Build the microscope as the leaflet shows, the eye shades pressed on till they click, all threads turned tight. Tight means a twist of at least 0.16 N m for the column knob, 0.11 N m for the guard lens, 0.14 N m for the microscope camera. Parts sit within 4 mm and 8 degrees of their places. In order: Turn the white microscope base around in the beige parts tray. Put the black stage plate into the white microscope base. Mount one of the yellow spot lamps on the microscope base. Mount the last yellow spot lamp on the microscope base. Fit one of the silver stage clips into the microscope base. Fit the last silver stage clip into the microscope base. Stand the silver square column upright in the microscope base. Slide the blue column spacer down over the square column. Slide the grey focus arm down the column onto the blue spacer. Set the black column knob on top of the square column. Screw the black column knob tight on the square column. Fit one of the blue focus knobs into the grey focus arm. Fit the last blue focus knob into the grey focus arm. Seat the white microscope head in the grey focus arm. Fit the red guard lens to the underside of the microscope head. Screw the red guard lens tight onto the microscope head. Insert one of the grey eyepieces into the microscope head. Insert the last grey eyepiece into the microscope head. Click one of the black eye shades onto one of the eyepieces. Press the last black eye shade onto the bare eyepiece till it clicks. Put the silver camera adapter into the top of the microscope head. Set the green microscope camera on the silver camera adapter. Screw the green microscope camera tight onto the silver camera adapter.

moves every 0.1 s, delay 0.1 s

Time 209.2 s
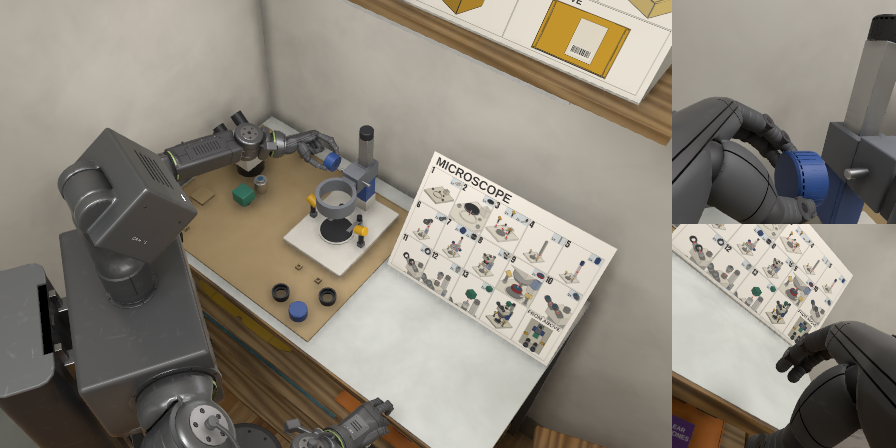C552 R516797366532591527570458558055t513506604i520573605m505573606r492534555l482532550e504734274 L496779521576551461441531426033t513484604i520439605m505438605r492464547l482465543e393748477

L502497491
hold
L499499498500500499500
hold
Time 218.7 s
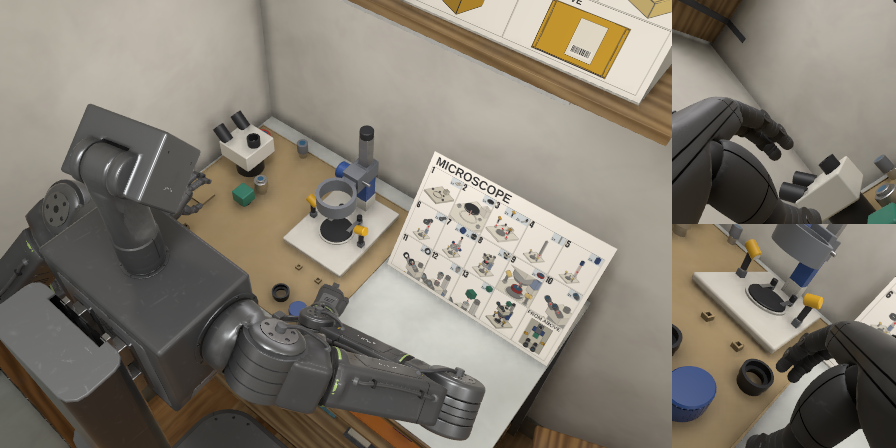C552 R489799431488597522538484591055t513506604i520573605m505573606r492534555l482532550e543739351 L423778494541557571471582451051t513493605i520429605m505429605r492466555l482467550e342756405

R473507514490496510500
hold
hold
hold
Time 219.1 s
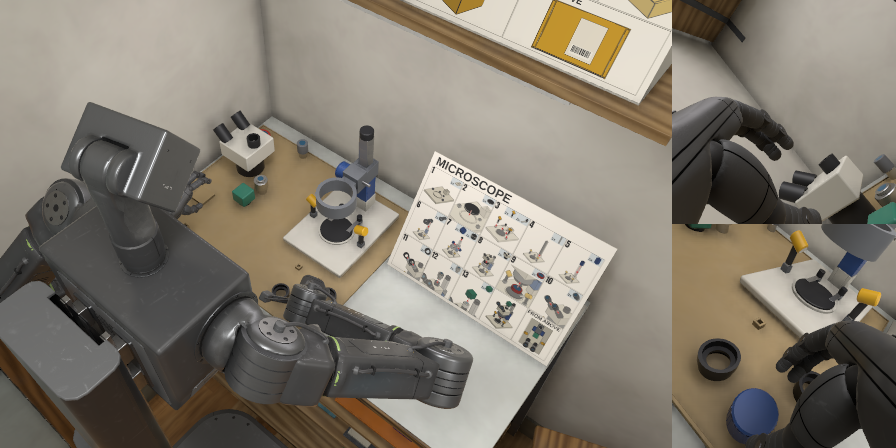C552 R480801435476597509535500594055t513506604i520573605m505573606r492534555l482532550e540741364 L423778495541557571471582451051t513493605i520429605m505429605r492466555l482467550e342756405

hold
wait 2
R498511500500499500500
R496521500
R495526501
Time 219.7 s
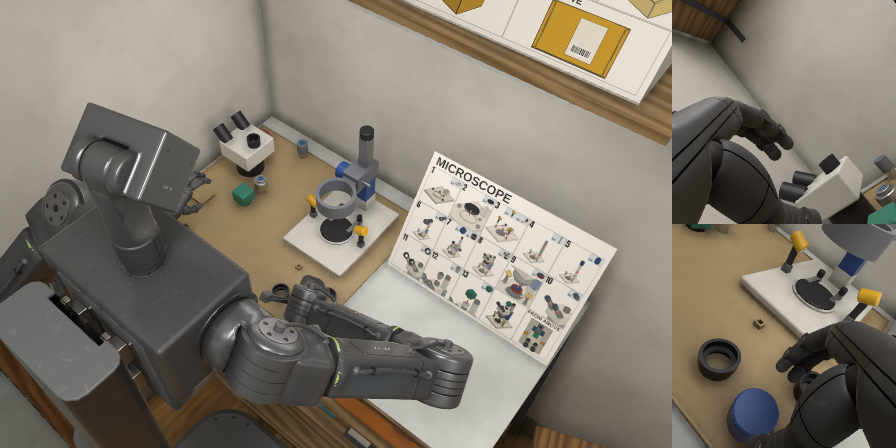C552 R480802435476597509535500594055t513506604i520573605m505573606r492534555l482532550e540741364 L423778495541557571471582451051t513493605i520429605m505429605r492466555l482467550e342756405

R495521500
R496512500500500500500
hold
hold
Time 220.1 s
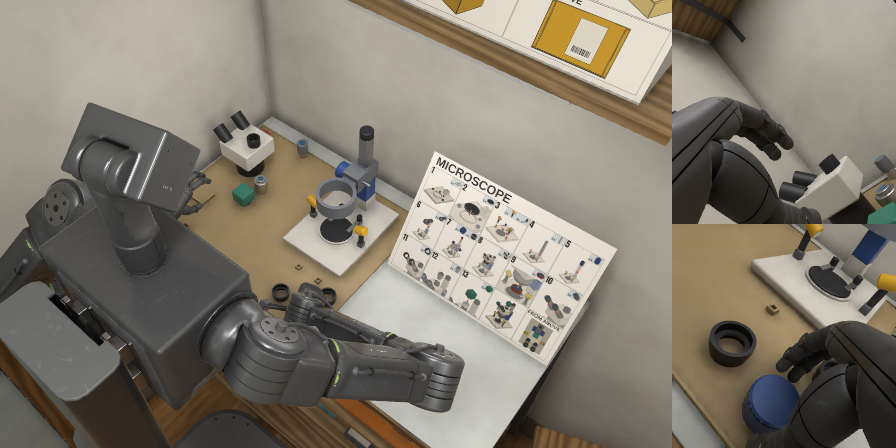C552 R478810436476597509534500594055t513506604i520573605m505573606r492534555l482532550e537745364 L423778495541557571471582451051t513493605i520429605m505429605r492466555l482467550e342756405

R500500499t500504500i500497500m500497500
Rt500506500i500495500m500495500
Ri500495500
Rt500505500i500495500m500495500
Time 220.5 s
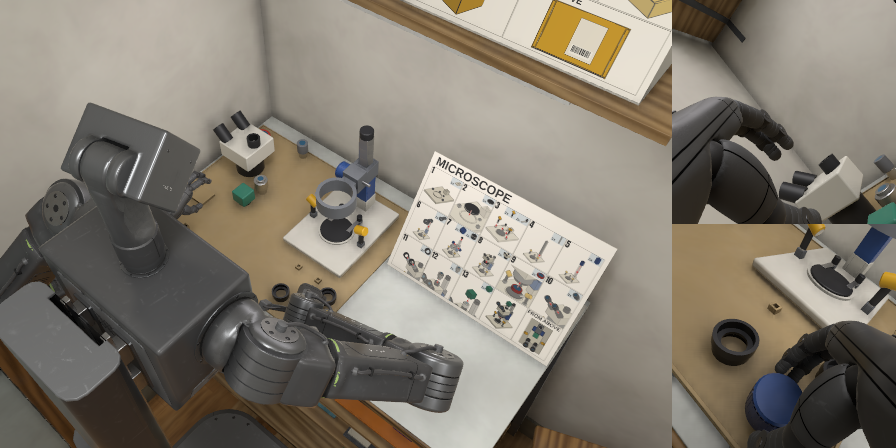C552 R478810436476597509534500594047t513510604i520569605m505570606r492534555l482532550e537745364 L423778495541557571471582451051t513493605i520429605m505429605r492466555l482467550e342756405

Rt500504500i500495500m500495500
Rt500504500i500495500m500494500
Rt500504500i500495500m500494500
Rt500504500i500495500m500494500
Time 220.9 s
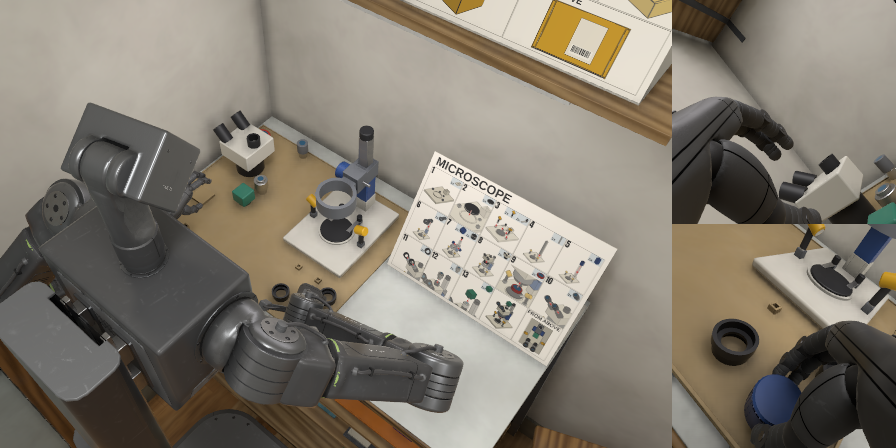C552 R478810436476597509534500594037t513514604i520564605m505564606r492534555l482532550e537745364 L423778495541557571471582451051t513493605i520429605m505429605r492466555l482467550e342756405

Ri500498500m500497499
Rt501516497i499494499m500493497r500500498l500500498
Rt502527492i499489497m500489495
Rt502530491i499487497m500487495r500500497l501500498
